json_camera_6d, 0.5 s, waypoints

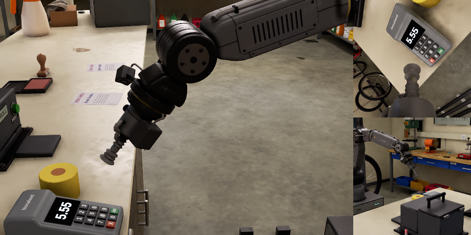R -104 63 598, -58 78 22, 56 18 81, 40. Camera 425, -1 -92 -40
{"arm": {"position": [-0.104, 0.063, 0.598], "rotation": [-0.590, -0.598, 0.543, 0.558, 0.184, 0.809], "gripper": 0.040}}

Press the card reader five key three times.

{"done": true}
